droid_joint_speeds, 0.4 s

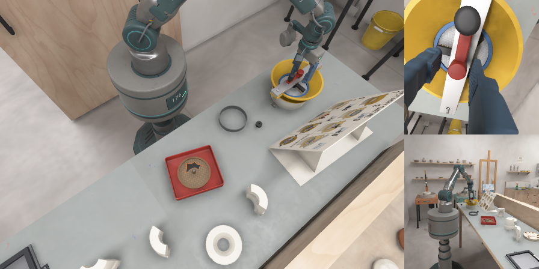R joints -29 38 90 0 51 -43, 560 299 146, 1 0 -100, -95 30 0, 48. Torso joints 258. Base. Camera 640 -478 928, -26 36 -90, 81 58 0

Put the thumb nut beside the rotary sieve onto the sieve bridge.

[-0.13, -0.07, -0.22, 0.02, 0.30, -0.04, 0.58, 0.000, 0.000, 0.000, 0.000]
